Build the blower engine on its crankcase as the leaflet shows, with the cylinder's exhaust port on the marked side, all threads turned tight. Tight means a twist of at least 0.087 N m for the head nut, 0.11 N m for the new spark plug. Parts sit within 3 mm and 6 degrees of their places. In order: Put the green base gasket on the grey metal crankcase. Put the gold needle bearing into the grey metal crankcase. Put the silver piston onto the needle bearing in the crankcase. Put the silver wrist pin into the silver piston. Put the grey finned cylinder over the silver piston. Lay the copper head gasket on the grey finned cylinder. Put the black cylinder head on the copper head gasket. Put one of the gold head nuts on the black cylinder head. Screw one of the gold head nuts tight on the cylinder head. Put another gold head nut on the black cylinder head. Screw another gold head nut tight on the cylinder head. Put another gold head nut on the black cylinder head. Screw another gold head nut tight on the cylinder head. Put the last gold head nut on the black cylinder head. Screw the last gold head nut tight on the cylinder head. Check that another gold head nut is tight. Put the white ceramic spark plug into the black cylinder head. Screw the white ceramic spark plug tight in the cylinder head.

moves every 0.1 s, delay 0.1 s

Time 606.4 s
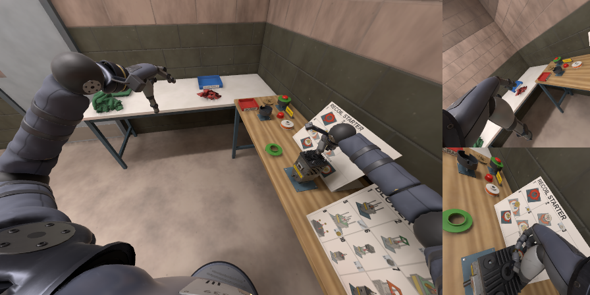C546 R615634369500600500562500578000t517535606i519555608m507544569r490540561l479540555e615586270 L453560365517588544469547417096t515513623i524394624m506394626r490460566l478461560e382579293

R499500499500514500500t502512494i502487492m500500497r500501497l500501498
R499500500500510500500t502513493i501486491m500500497l500501498
R499500500499507500500t503515491i501484489m500500497
R499500499499507500500t503514492i502485490m500501498r500501498l500501499
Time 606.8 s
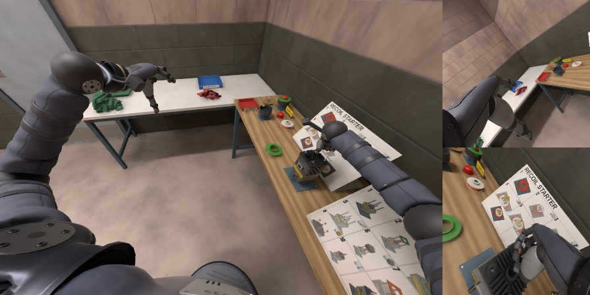C546 R615633369500600501577500563000t517535606i519555608m507544565r490541558l479540552e612586273 L453560365517588544469547417096t515513623i524394624m506394626r490460566l478461560e382579293

R499500499500507500500t503515491i503484489l500501499
R499500500500506500500t503517490i503483488m500501499r499501499
R499500500500506500500i503482487r499502499
R499500500500507500500
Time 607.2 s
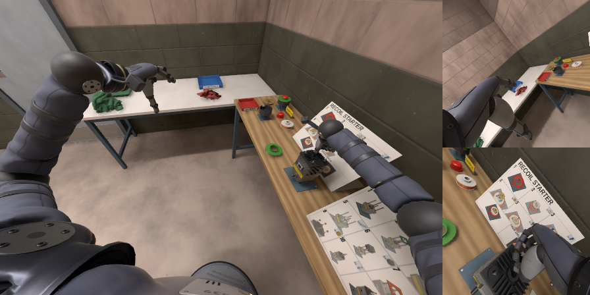C546 R615633369500600500583500555000t517535606i519555608m507545563r490542556l478542551e610586275 L453560365517588544469547417096t515513623i524394624m506394626r490460566l478461560e382579294

R499500500500507500500
R499500500500507500500
R499500500500507500500
R499500500500507500500
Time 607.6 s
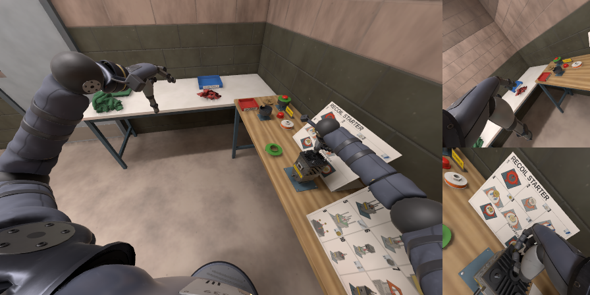C546 R615633369500600500589499546001t517535606i519555608m507545562r490543556l478542551e608586277 L453560365517588544469547417096t515513623i524394624m506394626r490460566l478461560e382579294

R499500500500507500500
R499500500500507501500
R499500500500507501500
R499500500500507500500
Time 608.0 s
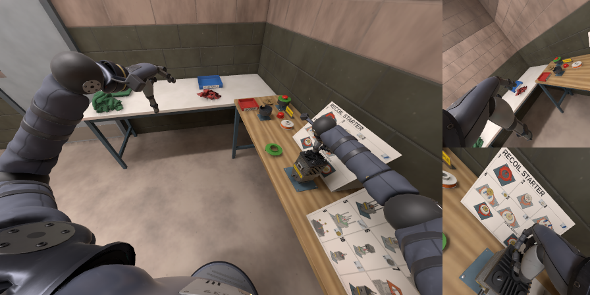C546 R615633369500600500593500536001t517535606i519555608m507545562r490543556l478542551e606586279 L453560365517588544469547417096t515513623i524394624m506394626r490460566l478461560e382579294

R499500500499506500500
R499500500499506500500
R499500500500507500500
R499500500500507500500
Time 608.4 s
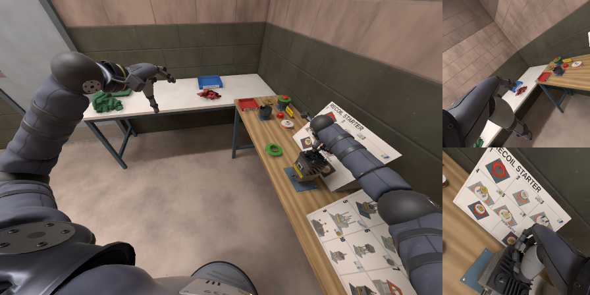C546 R615633369500600500596500527001t517535606i519555608m507545562r490543556l478542551e603585281 L453560365517588544469547417096t515513623i524394624m506394626r490460566l478461560e382579294

R499500500500505500500
hold
hold
Rt503513493i502487492
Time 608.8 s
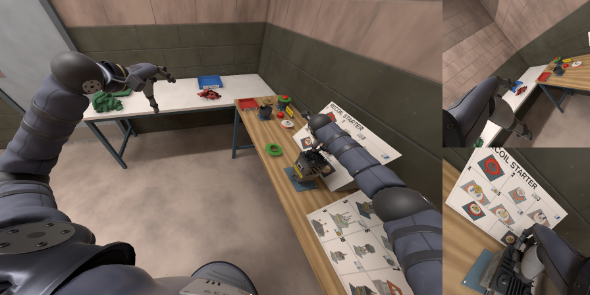C546 R615633369500600500598500520001t517535606i519555608m507545562r490543556l478542551e601585283 L453560365517588544469547417096t515513623i524394624m506394626r490460566l478461560e382579294

Rt501504498i501496498
Rt500499500i500501500
Rt500497500i500502500
Rt500496501i499504500
Rt500496501i499504500
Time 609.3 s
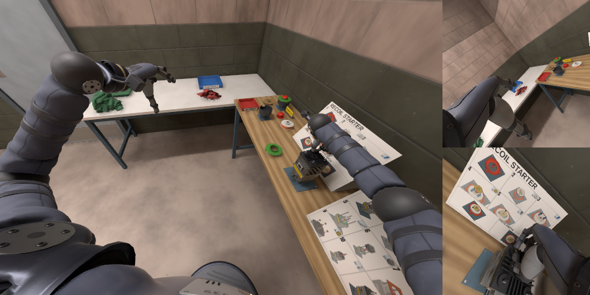C546 R615633369500600500598500520003t517533606i519557609m507545562r489543555l478542551e601585283 L453560365517588544469547417096t515513623i524394624m506394626r490460566l478461560e382579294

Rt500499500i499505500m500499503r500499503l500499502
Ri499505500r500498502
Rm500499503r500498502
Rt501501500i500500499m500499505r501498503l500500503
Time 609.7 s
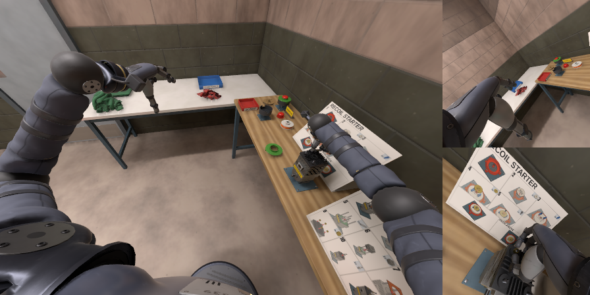C546 R615633369500600500598500520008t516531606i518563608m507544565r490542558l478541553e601585283 L453560365517588544469547417096t515513623i524394624m506394626r490460566l478461560e382579294

Rm500500506r501498504
Rm500500506r500499507l500499503
Rm500500505
R501500500500499500500l500500502
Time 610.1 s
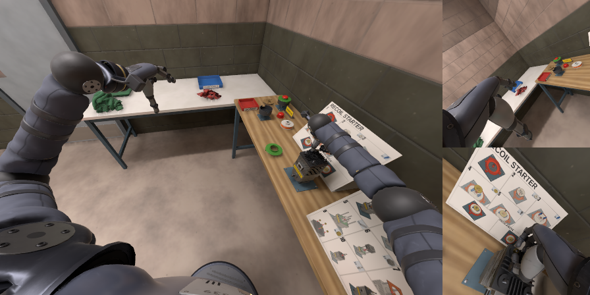C546 R615633369500600500598500520007t517532606i518562608m507544572r490540563l478540556e601585283 L453560365517588544469547417096t515513623i524394624m506394626r490460566l478461560e382579294

R501500500500495500500r500500502l501500502
R500500500500490500500
R500500500500485500500
R501500500500483500500l500500501
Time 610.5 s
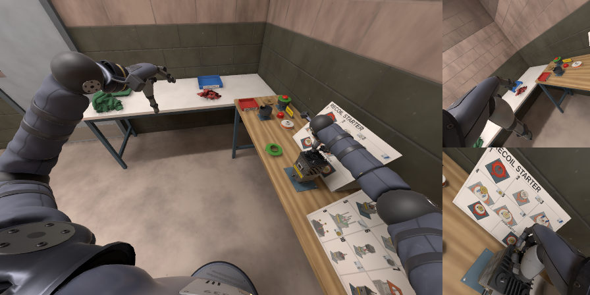C546 R615633369500600500595500530006t517532607i518562608m507543574r490540566l479540558e603586281 L453560365517588544469547417096t515513623i524394624m506394626r490460566l478461560e382579293

R501500499500485500500
R500500500500489500500e510498492
Rl500499501
hold
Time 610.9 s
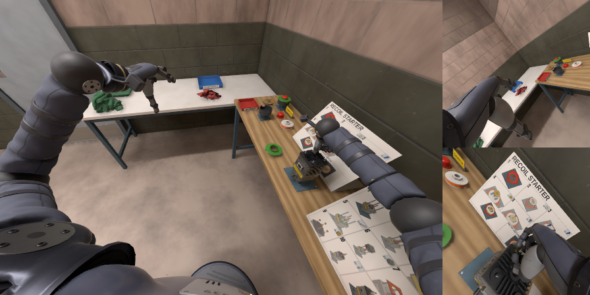C546 R615634369501600500587500549006t517532606i518562608m507543574r490540566l478540559e608586277 L453560365517588544469547417096t515513623i524394624m506394626r490460566l478461560e382579294

R500499500
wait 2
Rt500501500
Rt500505500i500495500
hold
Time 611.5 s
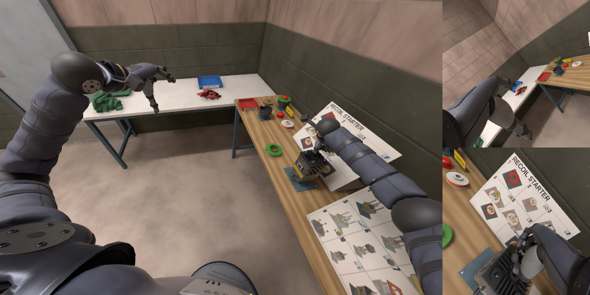C546 R615633369500600500587500549006t517532607i518562608m507543574r490540566l478539559e608586277 L453560365517588544469547417096t515513623i524394624m506394626r490460566l478461560e382579294

Rt500502500
Rt500498499i500495500
hold
Rt500499499i500500499
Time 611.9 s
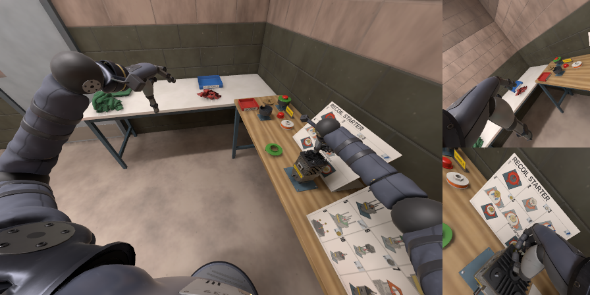C546 R615633369501600500587500549002t517534607i518557608m507543574r490540566l478539559e609586277 L453560365517588544469547417096t515513623i524394624m506394626r490460566l478461560e382579294

Rt501507497i501495496m500500499r500500498l501500499
Rt502515493i503489492m500500497r500500497l501500497
Rt502518490i503485490
Rm500500497r500500497
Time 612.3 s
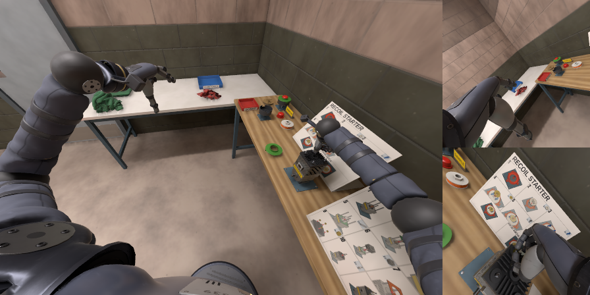C546 R615633369500600500587500548000t518535606i519556607m507544573r490540565l479539558e609586277 L453560365517588544469547417096t515513623i524394624m506394626r490460566l478461560e382579294

Rt502518490i503484490m500500497r500500497l501501498
Ri503484490m500500497l501501498
Rm500500497r500500497l501501498
Rm500500497l500500498
